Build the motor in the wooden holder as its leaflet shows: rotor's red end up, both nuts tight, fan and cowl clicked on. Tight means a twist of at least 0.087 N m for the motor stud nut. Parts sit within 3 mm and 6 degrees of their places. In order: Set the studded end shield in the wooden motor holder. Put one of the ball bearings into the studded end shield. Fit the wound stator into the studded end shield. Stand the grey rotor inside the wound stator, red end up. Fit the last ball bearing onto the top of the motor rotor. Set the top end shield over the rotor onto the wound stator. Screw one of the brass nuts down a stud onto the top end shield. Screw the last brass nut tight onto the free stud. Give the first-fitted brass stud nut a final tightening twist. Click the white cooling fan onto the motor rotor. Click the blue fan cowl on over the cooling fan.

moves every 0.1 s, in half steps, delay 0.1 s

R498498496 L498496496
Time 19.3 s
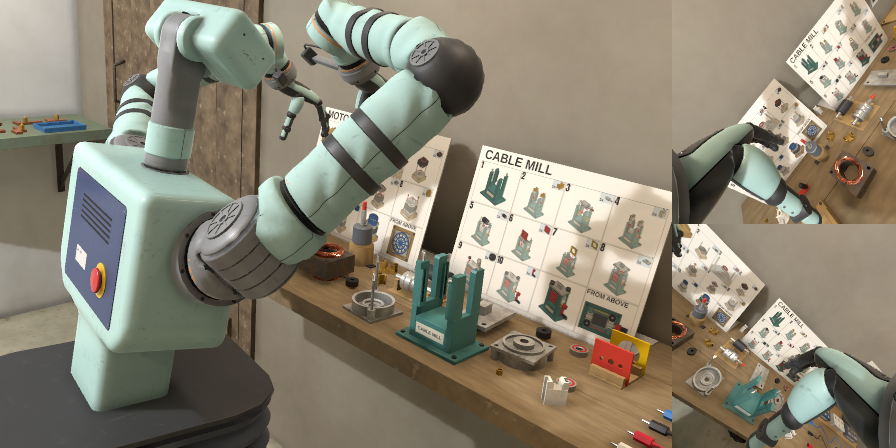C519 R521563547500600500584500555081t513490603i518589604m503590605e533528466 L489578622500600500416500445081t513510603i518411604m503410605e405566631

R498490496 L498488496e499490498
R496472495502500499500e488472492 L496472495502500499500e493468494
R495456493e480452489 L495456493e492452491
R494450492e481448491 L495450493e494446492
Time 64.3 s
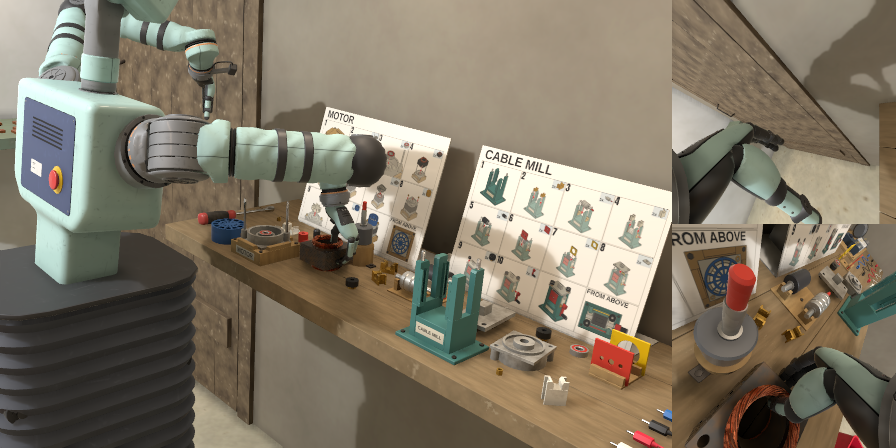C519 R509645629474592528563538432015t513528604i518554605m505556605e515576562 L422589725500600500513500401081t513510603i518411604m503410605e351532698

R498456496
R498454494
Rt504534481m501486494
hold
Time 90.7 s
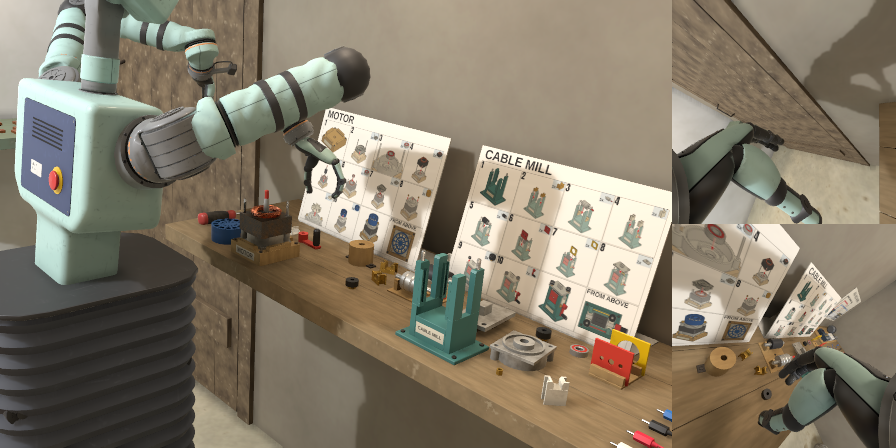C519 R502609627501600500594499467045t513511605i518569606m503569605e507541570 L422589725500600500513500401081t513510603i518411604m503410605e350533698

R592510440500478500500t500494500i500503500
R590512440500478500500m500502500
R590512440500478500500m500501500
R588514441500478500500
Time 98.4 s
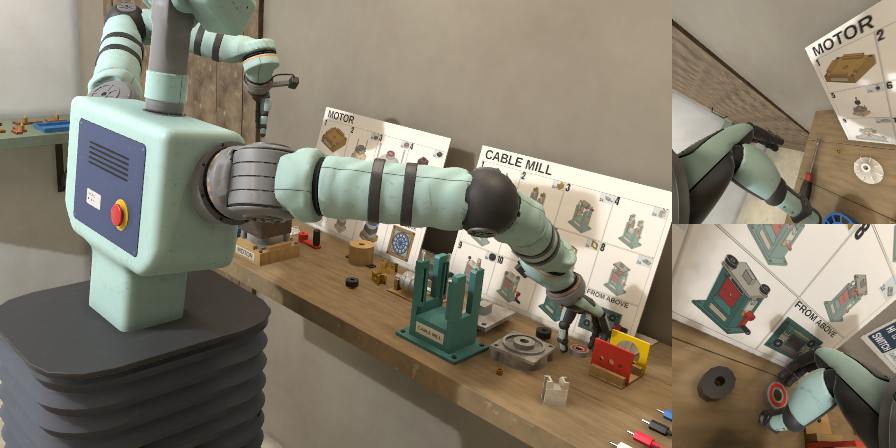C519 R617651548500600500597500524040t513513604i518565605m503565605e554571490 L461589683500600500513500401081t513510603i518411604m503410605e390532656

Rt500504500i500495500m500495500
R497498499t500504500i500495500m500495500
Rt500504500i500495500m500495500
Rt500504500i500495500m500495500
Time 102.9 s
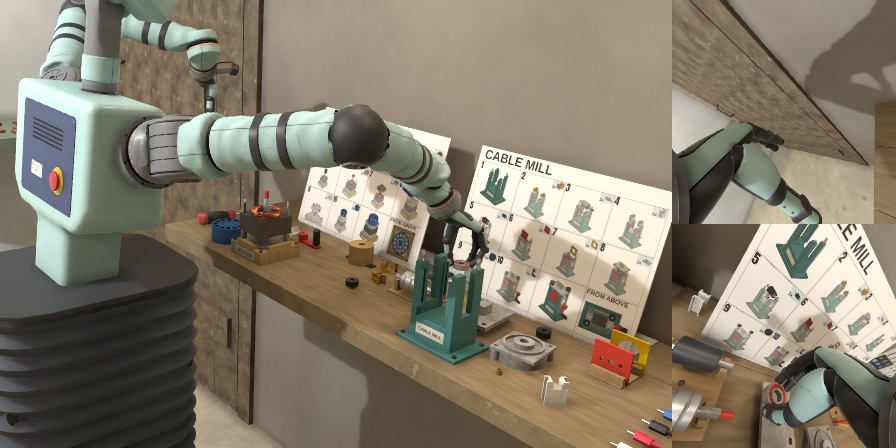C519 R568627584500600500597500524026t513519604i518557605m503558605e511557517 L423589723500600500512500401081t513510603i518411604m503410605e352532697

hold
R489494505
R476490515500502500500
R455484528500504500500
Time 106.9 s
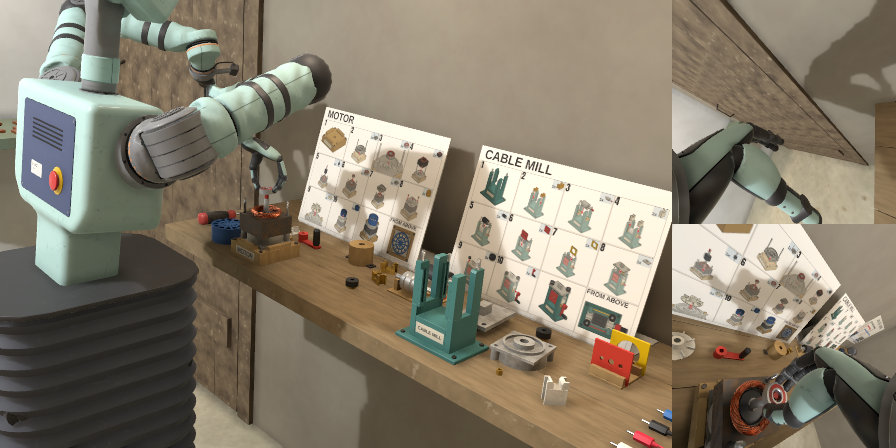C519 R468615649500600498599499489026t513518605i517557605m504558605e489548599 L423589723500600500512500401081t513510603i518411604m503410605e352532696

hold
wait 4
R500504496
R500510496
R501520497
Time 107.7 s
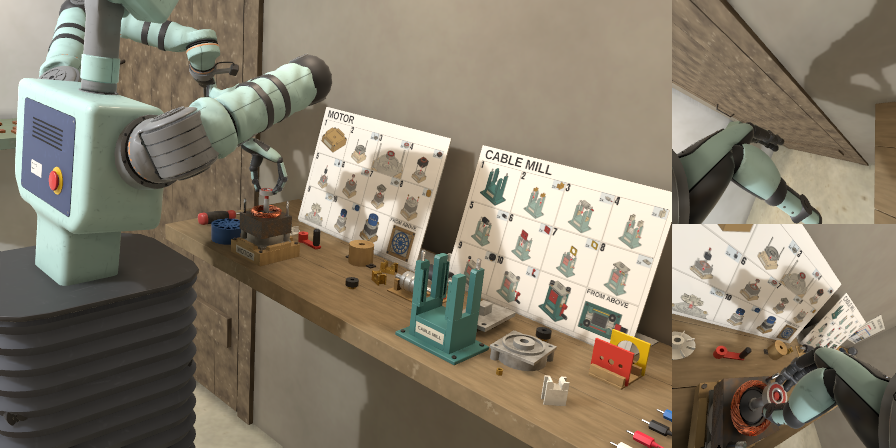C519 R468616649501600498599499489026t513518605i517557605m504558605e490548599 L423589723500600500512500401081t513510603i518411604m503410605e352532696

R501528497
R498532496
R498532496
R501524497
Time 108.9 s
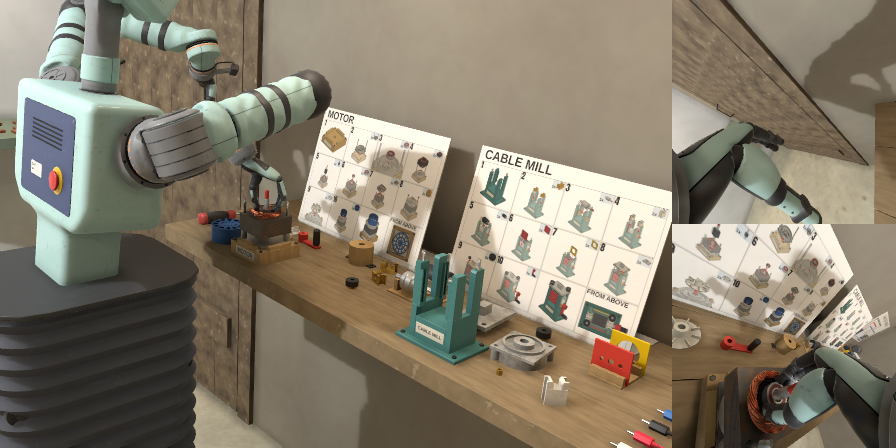C519 R468626649501600498599499489027t513518604i517558605m504557605e490555601 L423589723500600500512500401081t513510603i518411604m503410605e352532696

Rt500498500i500502500m500502500
Rt500497500i500503500m500503500
Rt500496500i500504500m500504500
Rt500493500i500508500m500508500
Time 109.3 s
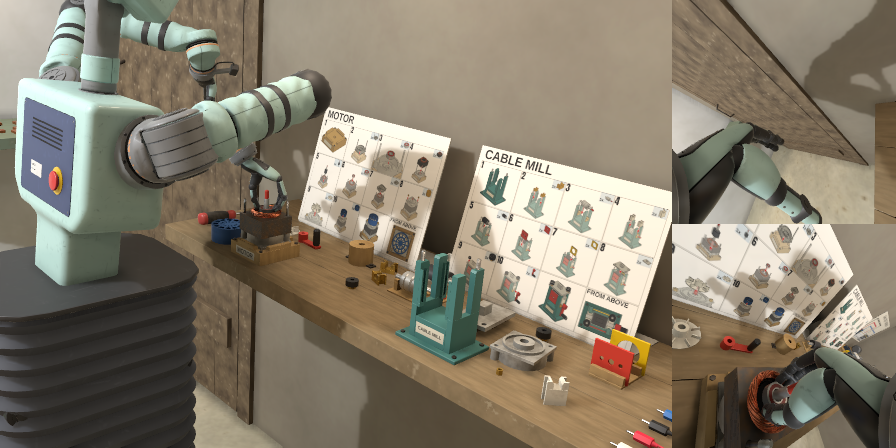C519 R468626649501600498599499489028t513518604i517558605m504558605e490555601 L423589723500600500512500401081t513510603i518411604m503410605e352532696

Rt499492500i500509499m500509500
Rt499491500i500510500m500509501
Rt499490500i500510500m499509501
Rt499490501i501510501m499508502
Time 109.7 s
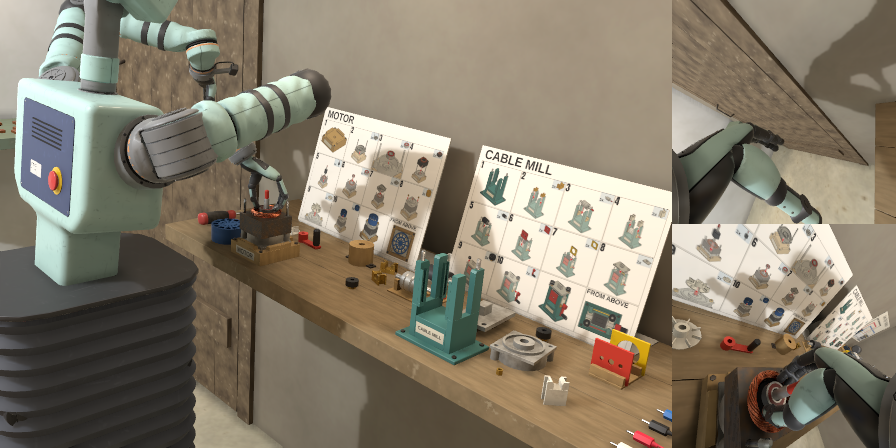C519 R468626649501600498599499489032t513517604i517561604m504563604e490555601 L423589723500600500512500401081t513510603i518411604m503410605e352532696

Rt499489501m499508502
R503496497i501510501
R503486497t499488501
R501466497t500489500
R499442498t500498500i500499500m500498500
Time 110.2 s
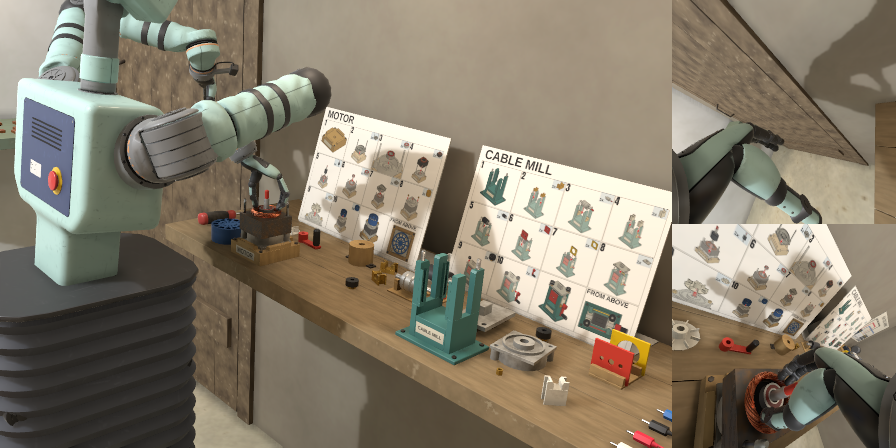C519 R469624649501600498599499489046t512511605i518569605m503569606e490554601 L423589723500600500512500401081t513510603i518411604m503410605e352532697

R498440496t501506500i500494500m500495500
R498454496t501508500m500495499e501478491
R498472496
hold
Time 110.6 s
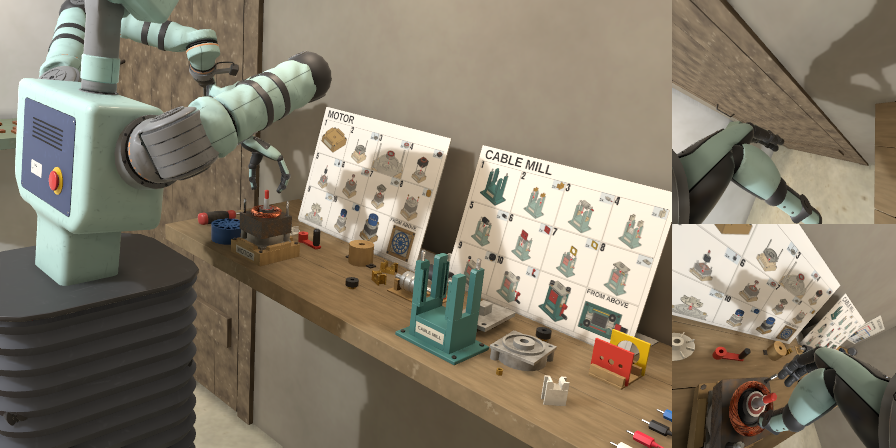C519 R468614649501600498599499489043t513511605i518566605m503566606e489546598 L423589723500600500512500401081t513510603i518411604m503410605e352532696

R501496497
hold
hold
R508488492500502500500t500499500i500501500m500501500
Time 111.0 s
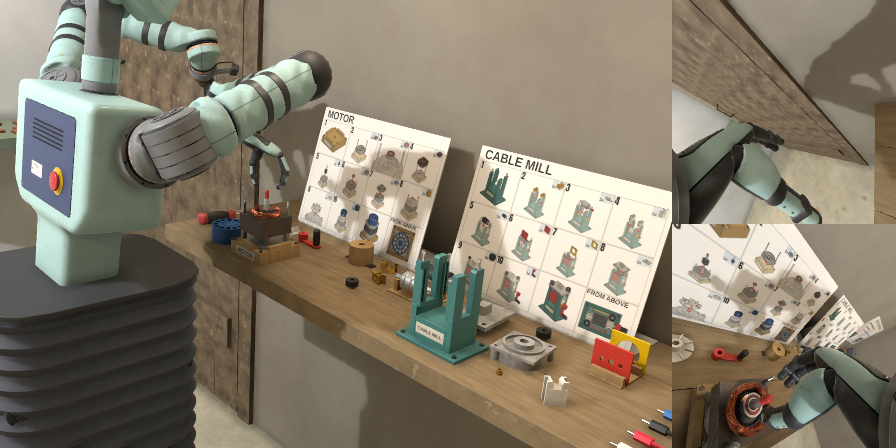C519 R469613649500600498599499489039t513514605i518565605m503565605e489546598 L423589723500600500512500401081t513510603i518411604m503410605e352532697

R522482484500506500500
R547482472502510499500
R569484458502516499500
R586490446500520500500
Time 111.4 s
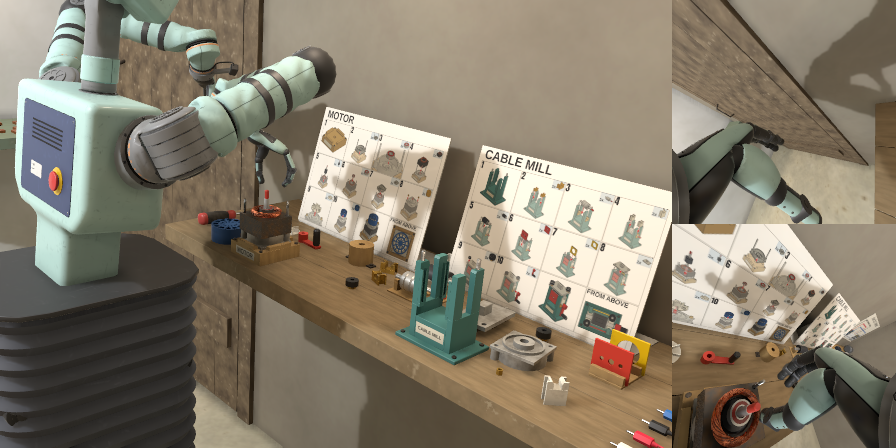C519 R474610646501600498599499485040t513513605i518566605m503566605e493544594 L423589723500600500512500401081t513510603i518411604m503410605e352532696

R592494441500522500500e549500436
R592498440500524500500e547506432
R592502440500524500500e541506433
R591504438499524498500e538508430
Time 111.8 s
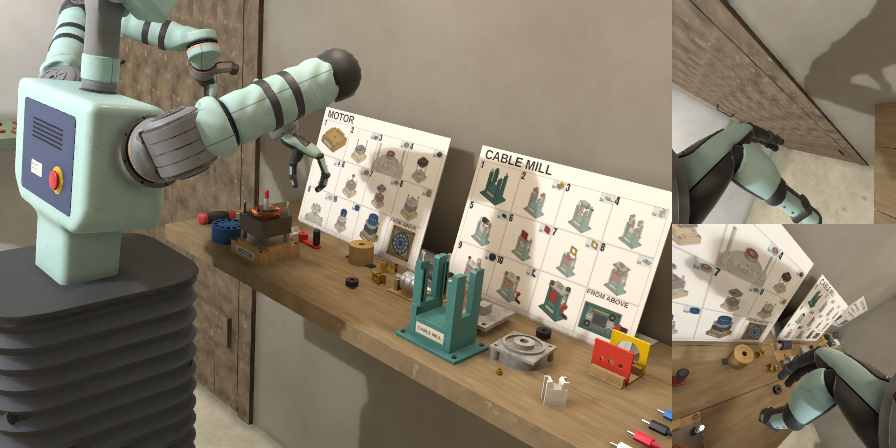C519 R493609634500600499595500469041t513513605i518566605m503566605e503543579 L423589723500600500512500401081t513510603i518411604m503410605e352532696

R590502436499524498500
R589508434500524500500
R589506432500524500500
R586508431499522498500
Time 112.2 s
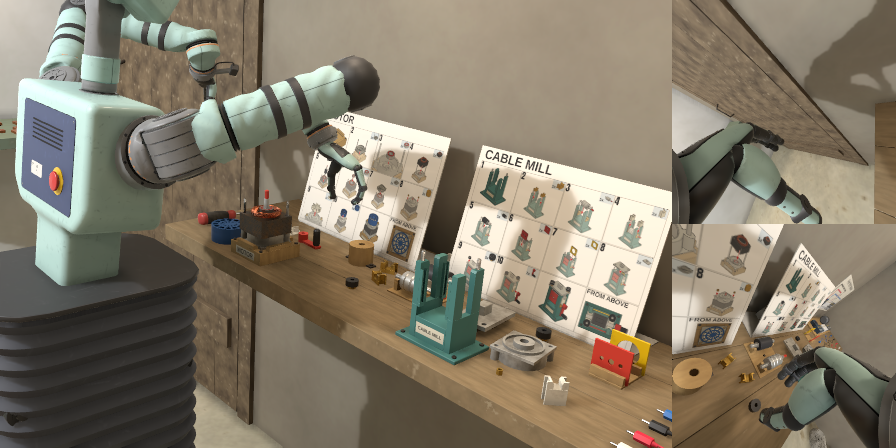C519 R513610620499600499588500452041t513513605i518566605m503566605e510544563 L423589723500600500512500401081t513510603i518411604m503410605e352532696

R585510429499522498500
R583510428499524498500
R582510426499524498500
R580512427501524497500
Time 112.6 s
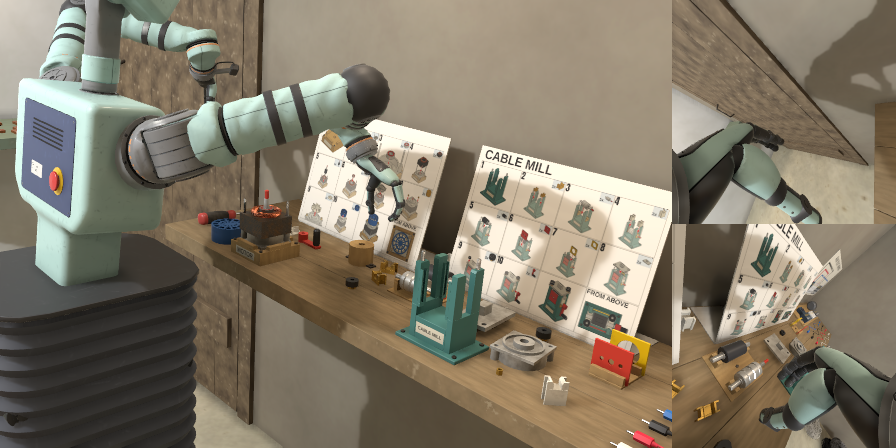C519 R532613605499600499578500437041t513513605i518566605m503566605e513546549 L423589723500600500512500401081t513510603i518411604m503410605e352532697

R579514425501524497500
R576514422500522500500e506526458
R575516421500522500500e503522462
R573518421499522498500e504522472
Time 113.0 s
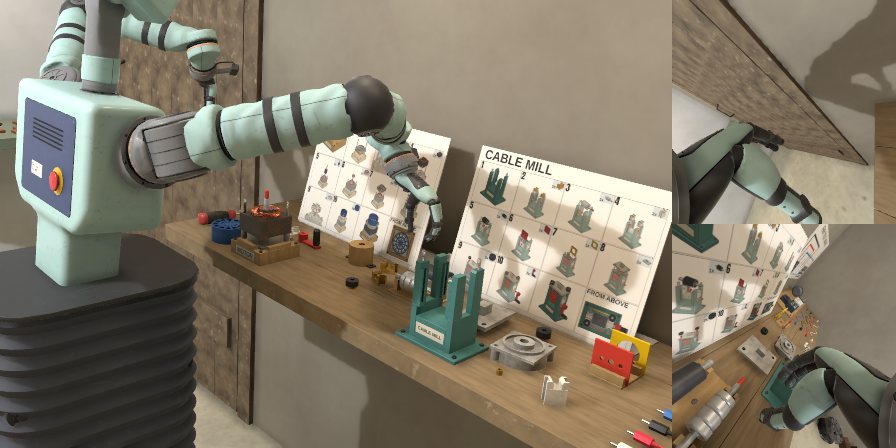C519 R550617588499600499565500424041t513513605i518566605m503566605e514550538 L423589723500600500512500401081t513510603i518411604m503410605e352532696

R571518420501522497500
R568520419501522497500
R568522419499522498500
R568524419499522498500
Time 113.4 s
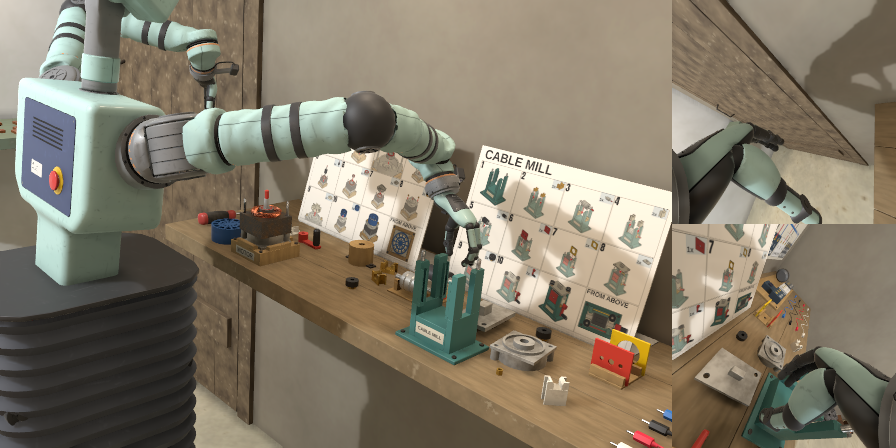C519 R566622570499600500551501414041t513513605i518566605m503566605e514554531 L423589723500600500512500401081t513510603i518411604m503410605e352532696

R565528418501522497500
R562532420501522497500
R558536421499520498500
R553542430499518498500
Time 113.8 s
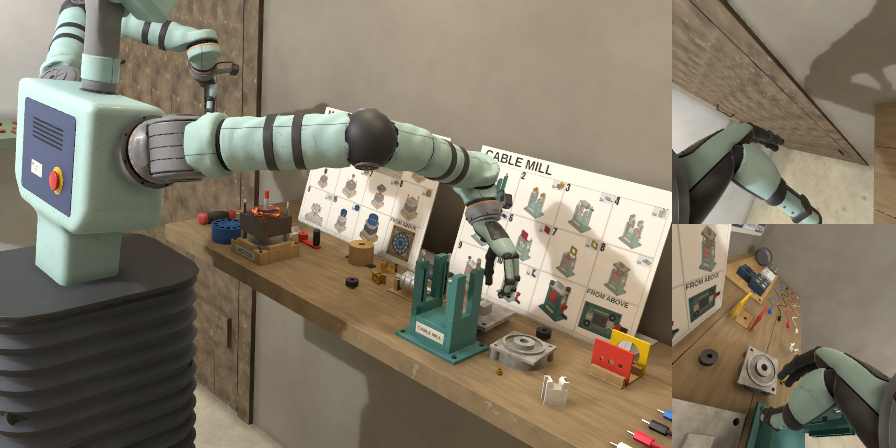C519 R581628552499600500535501406041t513513605i518566605m503566605e516561531 L424589723500600500512500401081t513510603i518411604m503410605e352532696

R543546443500516496500
R526540465500510496500
R509530485
R499514498499500498500
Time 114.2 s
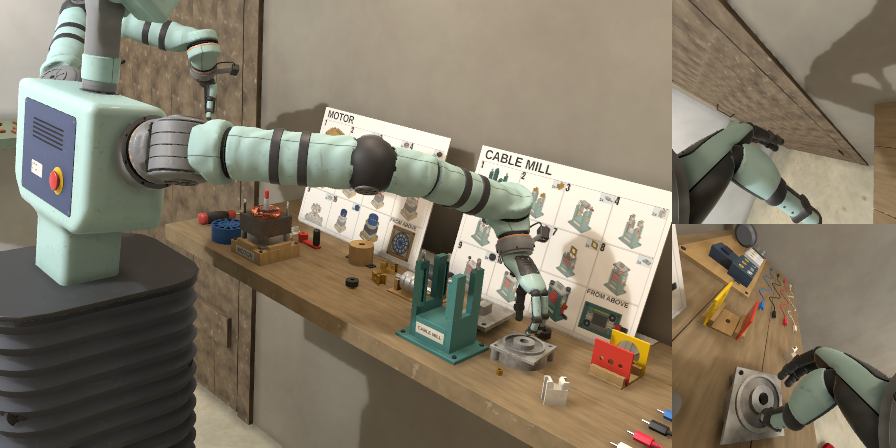C519 R591638539500600500524500403041t513513605i518566605m503566605e517572536 L424589723500600500512500401081t513510603i518411604m503410605e352532696

hold
hold
hold
hold
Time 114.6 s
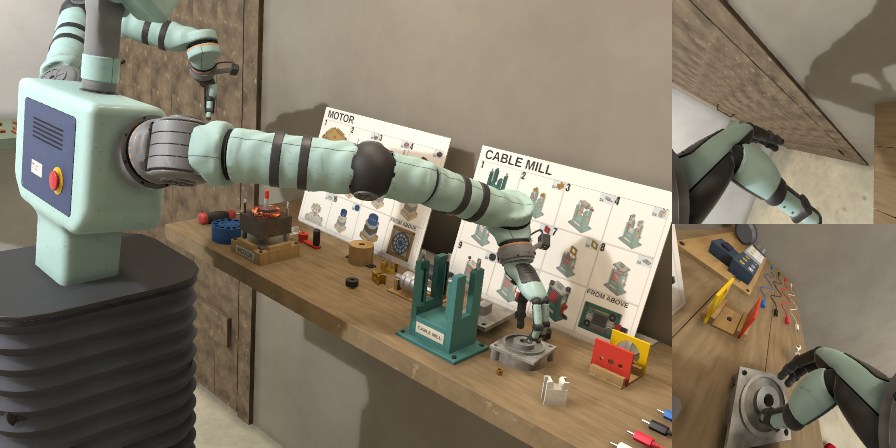C519 R591640539500600500524500403041t513513605i518566605m503566605e517574537 L423589723500600500512500401081t513510603i518411604m503410605e352532696

hold
hold
R494496502
hold
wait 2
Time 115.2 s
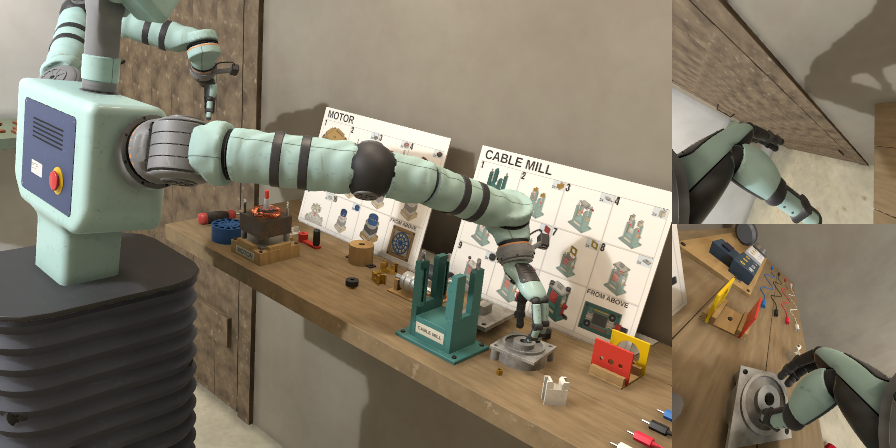C519 R591640539500600500524500403041t513513605i518566605m503566605e517574537 L424589723500600500512500401081t513510603i518411604m503410605e352532696

R496502500
R496508500
R496512502
R496512500
R497512499
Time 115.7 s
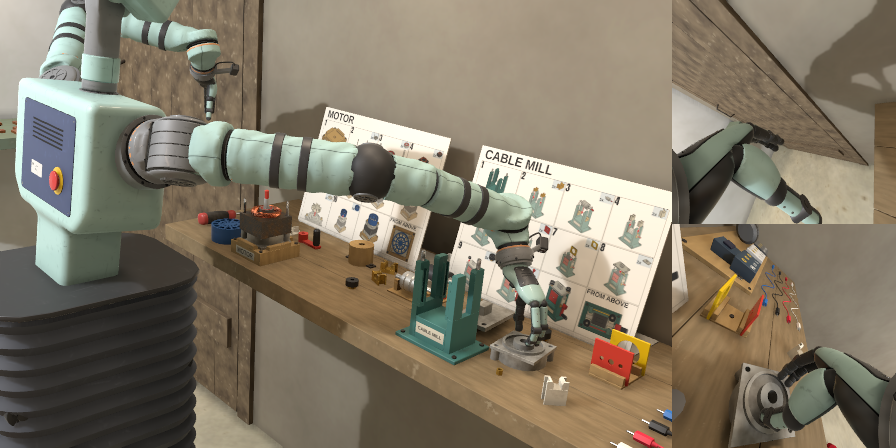C519 R591643539500600500524500403041t513513605i518566605m503566605e517575538 L424589723500600500512500401081t513510603i518411604m503410605e352532696

R497512499
hold
hold
Rt499498500m500501501
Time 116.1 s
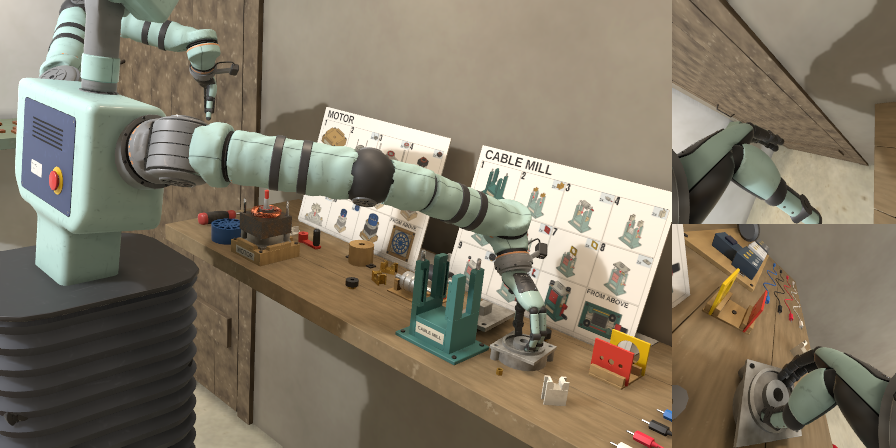C519 R591645539500600500524500403039t513514605i518566605m503565605e517577539 L423589723500600500512500401081t513510603i518411604m503410605e352532696

R497500499
Rt499502500i500497500m500498501
Rt499504500i500495500m500495500
Rt500505500m500495500
Rt500505500i500495500m500495500
Rt500505500i500499500m500499500
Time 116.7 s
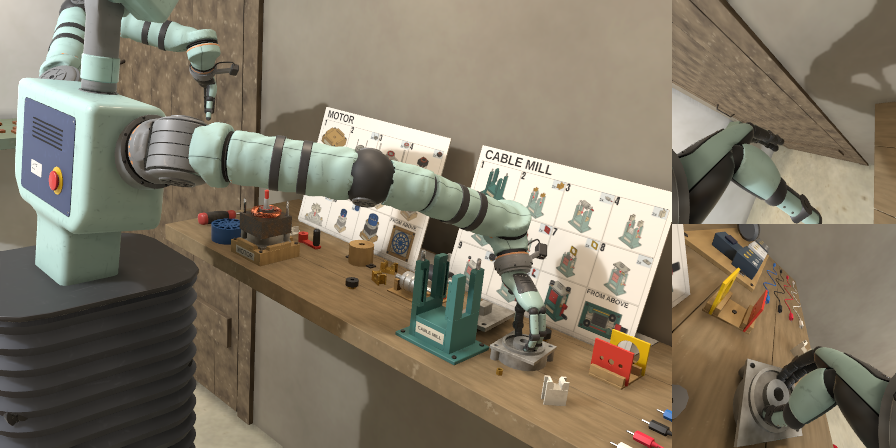C519 R591645539500600500524500403033t513517605i518562605m503562605e517577539 L423589723500600500512500401081t513510603i518411604m503410605e352532696

Rt500502500i500498500m500499500
Rt501508498i499494499m500497499
Rt501514496i499490497m500494498
Rt502516496i499489497m500493498
Rt501516496i500489497
hold
R496490500
R496484500
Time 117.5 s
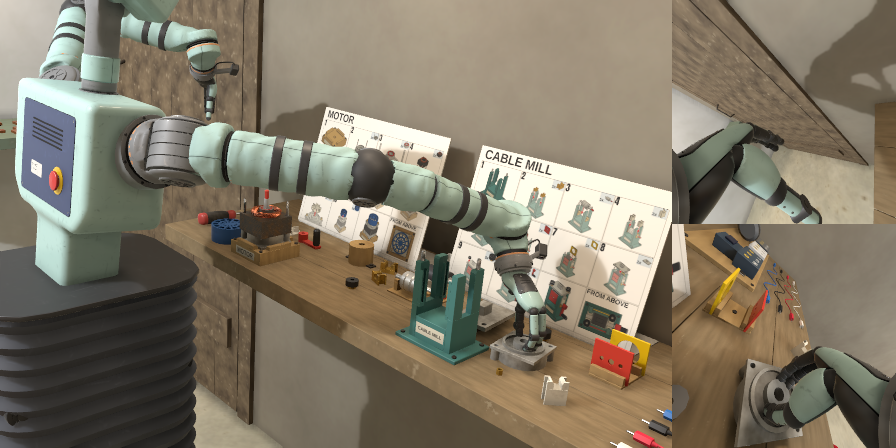C519 R591645539500600500524500403029t513519604i518560605m503561605e517577539 L423589723500600500512500401081t513510603i518411604m503410605e352532697

R497478499t501514497i499491499
R497478499t501511498i499493499m501495499
R495482498
Rt501513497i500492498
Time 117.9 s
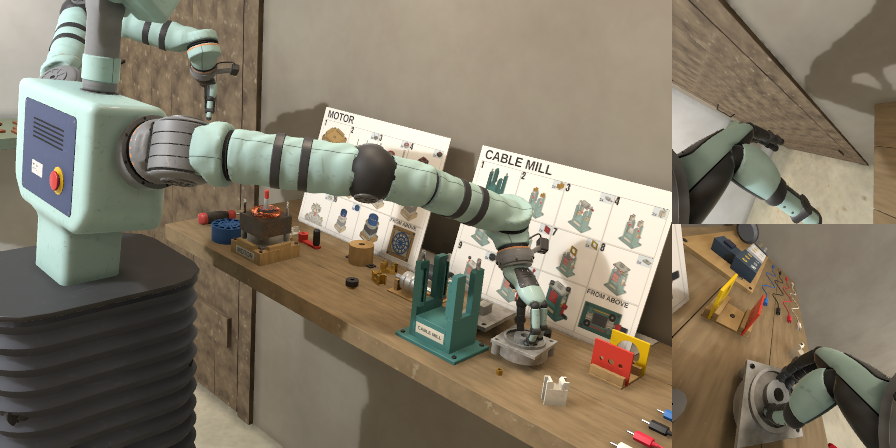C519 R591642539500600500524500403029t513518604i518560605m503561605e517575538 L424589723500600500512500401081t513510603i518411604m503410605e352532696

Rt501515496i500491497
R498496501501500502500t501517496i500490497m500494498
hold
R496494500i499490498
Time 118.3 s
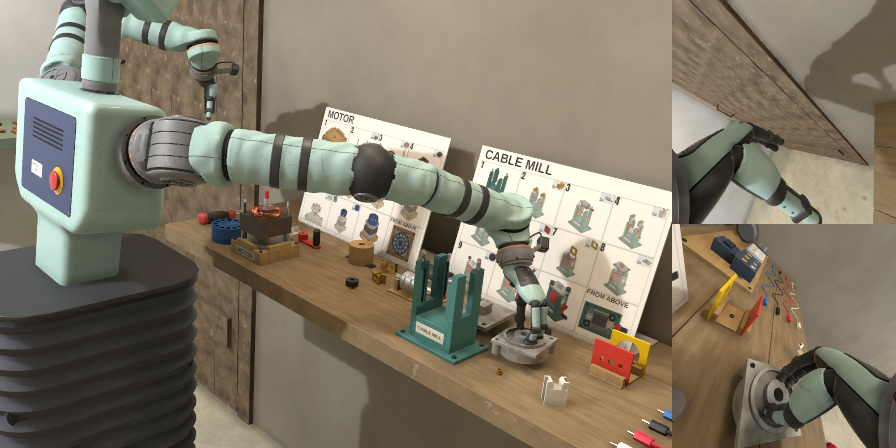C519 R591642539499600500524500403029t513519604i518559605m504561605e517575538 L424589723500600500512500401081t513510603i518411604m503410605e352532696

hold
hold
hold
hold
hold
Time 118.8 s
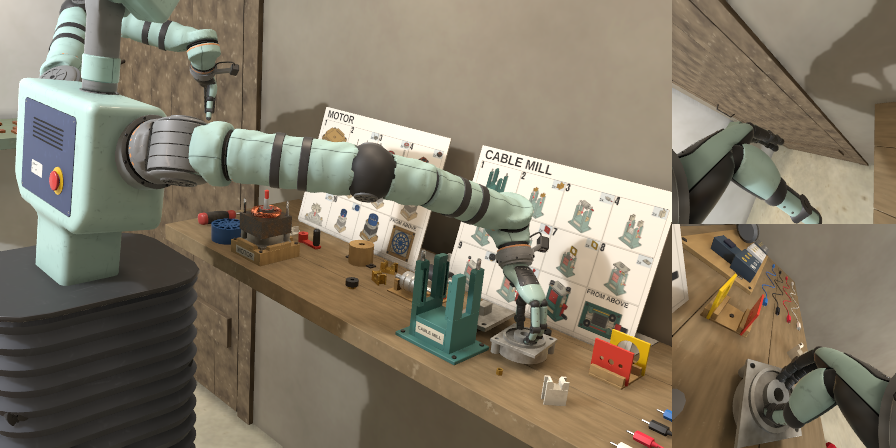C519 R591642539499600500524500403029t513519604i518560605m503561605e517575538 L424589723500600500512500401081t513510603i518411604m503410605e352532696

R497494497
hold
R496494500
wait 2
R496480500
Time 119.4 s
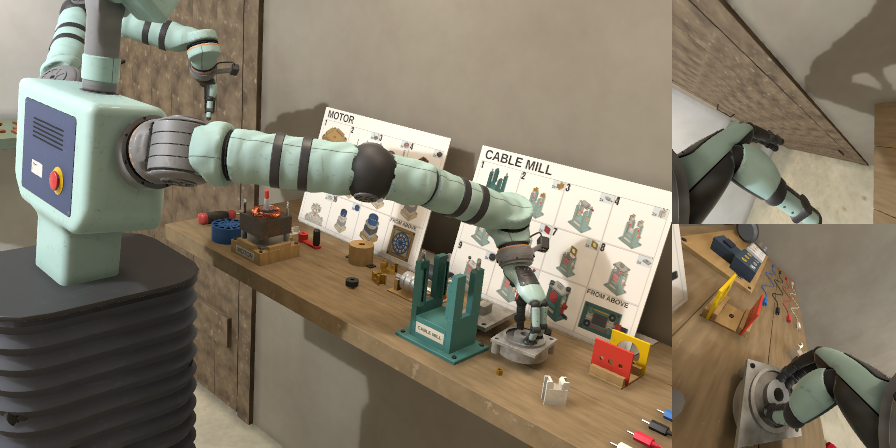C519 R591642539499600500524500403029t513519604i518560605m503561605e517575538 L424589723500600500512500401081t513510603i518411604m503410605e352532696

R496464500
R496438500
R496414500
R496396500
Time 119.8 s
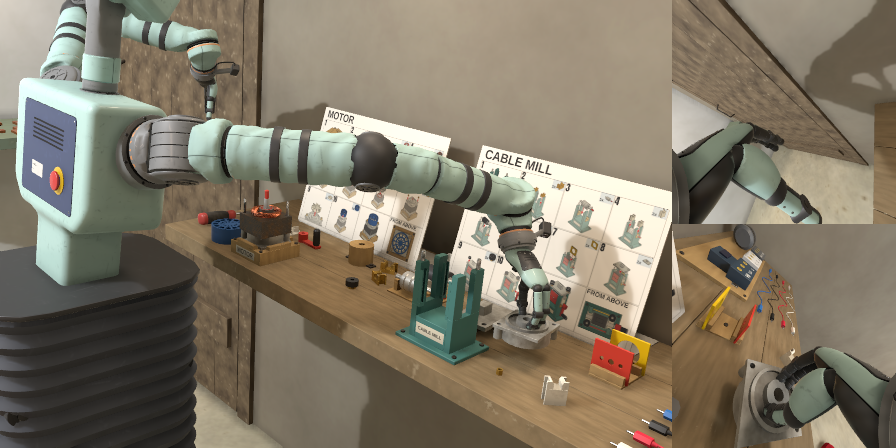C519 R591632539500600500524500403029t513519604i518560605m503561605e517570536 L424589723500600500512500401081t513510603i518411604m503410605e352532696

R496388500
R491388504
R481392512
R464402528
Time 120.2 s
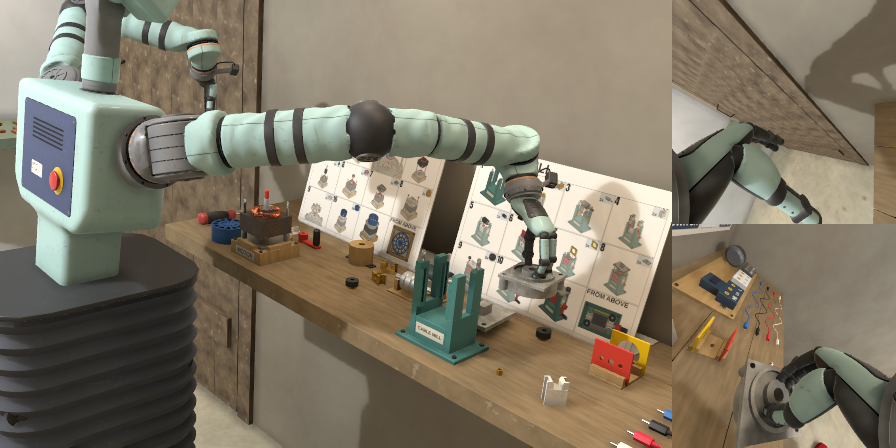C519 R590609540500600501524501403029t513519604i518560605m503561605e515557533 L424589723500600500512500401081t513510603i518411604m503410605e352532696

R445416545500502500500
R431436557
R423450565498502501500
R418462569499504503500
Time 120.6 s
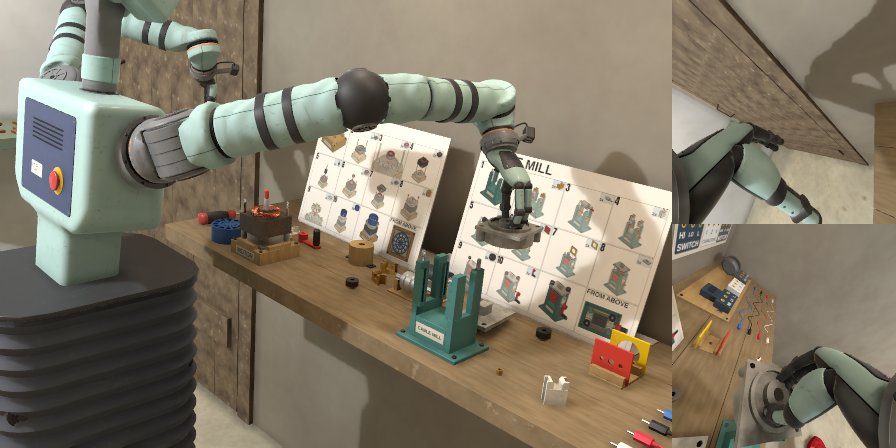C519 R578593550501600500524500403029t513519604i518560605m503561605e511545529 L424589723500600500512500401081t513510603i518411604m503410605e352532696

R417472572
R416478573
R416484573499502503500
R416488573499504503500e492472538
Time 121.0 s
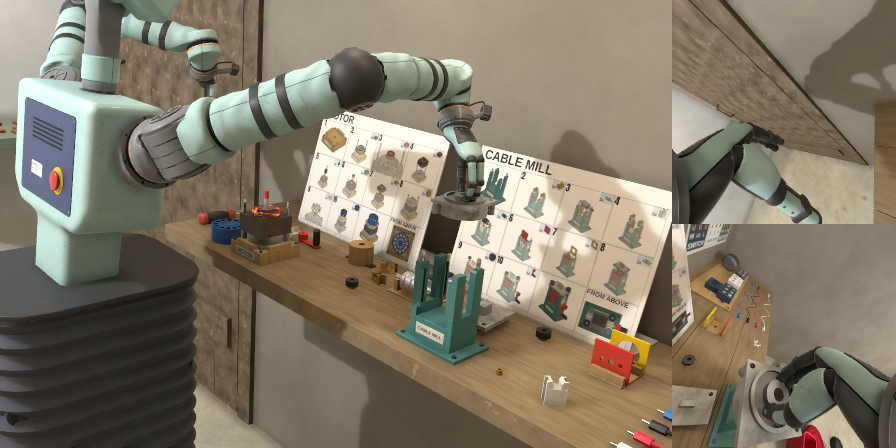C519 R561588566500600500522500402029t513519604i518560605m503561605e509538530 L424589723500600500512500401081t513510603i518411604m503410605e352532697

R414490573501504502500e490470543
R414492573501504502500e493480546
R414496573e497488549
R414500573e494486557
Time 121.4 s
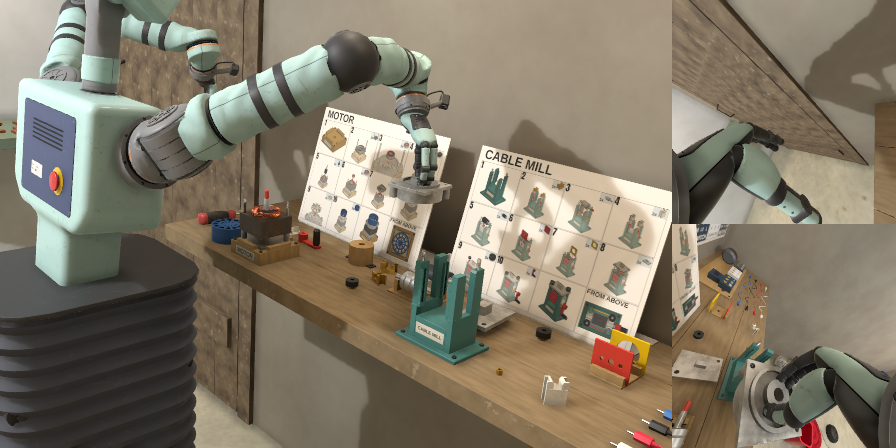C519 R542587582500600500519500402029t513519604i518560605m503561605e507532538 L423589723500600500512500401081t513510603i518411604m503410605e352532697

R415502571501502502500
R415504571501504502500
R416504573e491496571
R416506573499502503500e488500575
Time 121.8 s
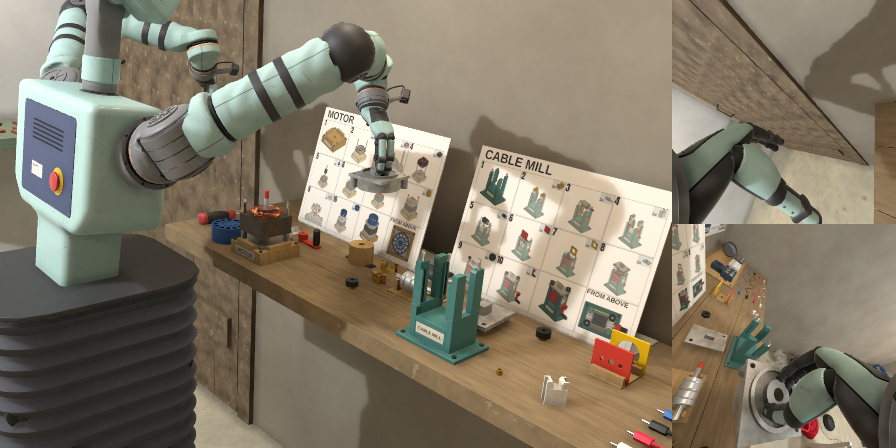C519 R525588598500600500518500402029t513519604i518560605m503561605e506530550 L423589723500600500512500401081t513510603i518411604m503410605e352532697

R414508573e488508575
R413512571502504504500e481506578
R415512571
R417514570501502502500
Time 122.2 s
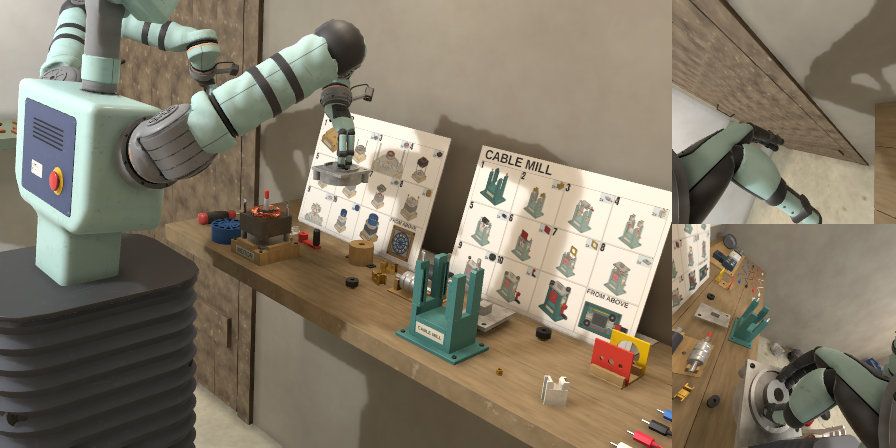C519 R507590615499600499516499401029t513519604i518560605m503561605e502530566 L423589723500600500512500401081t513510603i518411604m503410605e352532696

R417516570501502502500
R415518571
R417520570503504501500
R416524568
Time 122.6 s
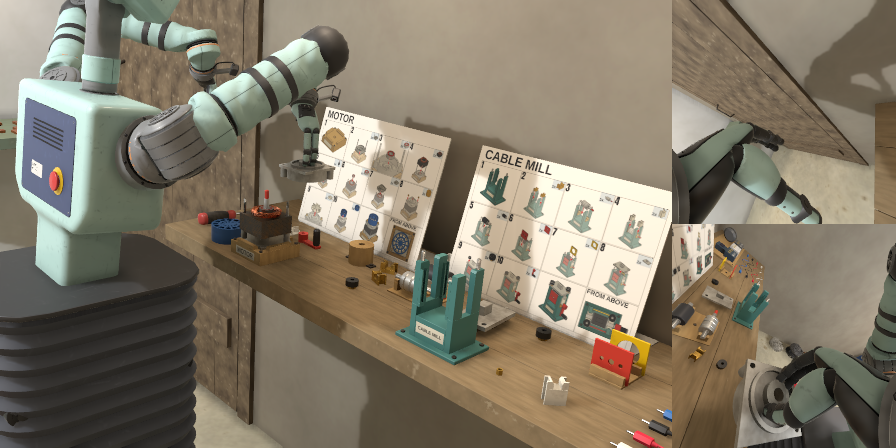C519 R489594631499600499514499401029t513519604i518560605m503561605e496534583 L423589723500600500512500401081t513510603i518411604m503410605e352532696

R418528567501502502500
R424530561501502502500
R435534551
R459542532e477548538
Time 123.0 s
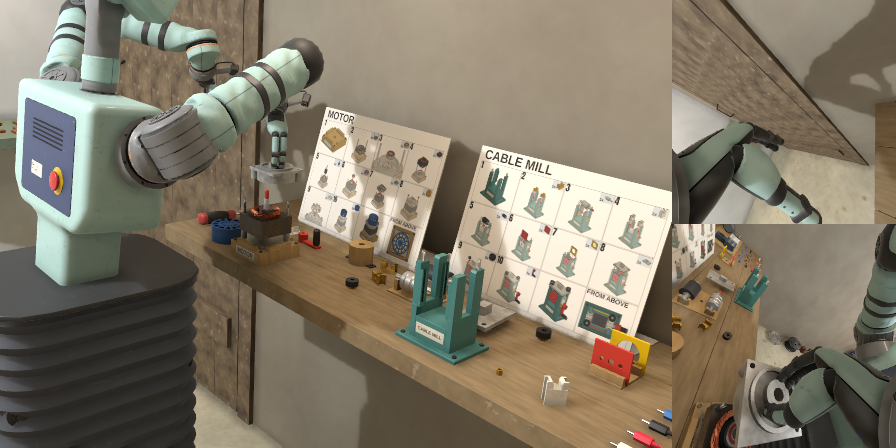C519 R472600646499600499512499401029t513519604i518560605m503561605e485540599 L423589723500600500512500401081t513510603i518411604m503410605e352532696

R479546513
R492540501
R498530496
R498516496
